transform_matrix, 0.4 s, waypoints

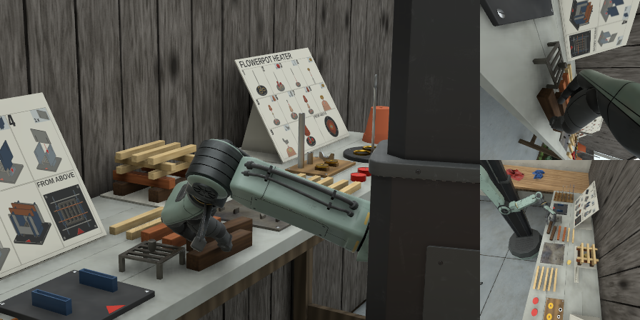R 233 446 37, 67 -23 -71, 32 95 0, 21, tips 19 28 149, 20 84 150, 8 53 90, -13 48 80. Base. Camera -994 29 488, 93 28 -23, 29 -96 0
matrix: -0.671 0.317 0.671 0.233 0.221 0.948 -0.227 0.446 -0.708 -0.004 -0.706 0.037; gripper: 0.021; thumb: 0.019 0.028 0.149; index: 0.020 0.084 0.150; middle: 0.008 0.053 0.090; ring: -0.013 0.048 0.080
base: 0.000 0.000 0.000

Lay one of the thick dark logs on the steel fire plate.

matrix: -0.673 0.317 0.669 0.233 0.227 0.948 -0.221 0.446 -0.704 0.003 -0.710 0.024
